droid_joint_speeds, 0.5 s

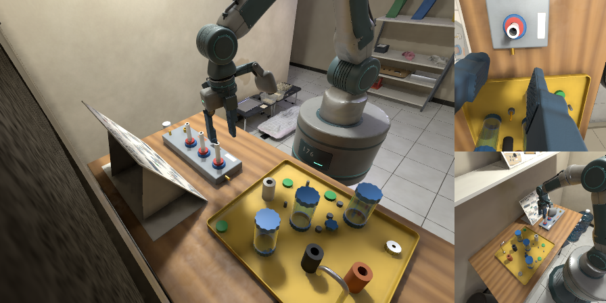R joints 12 22 104 1 59 -87, 515 -99 192, -9 3 -100, -96 26 10, 48. Torso joints 142. Base. Camera 857 328 569, -47 -61 -64, -77 63 -4

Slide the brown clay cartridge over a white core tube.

[-0.47, -0.09, 0.10, 0.02, -0.09, 0.46, 0.47, 0.000, 0.000, 0.000, 0.000]
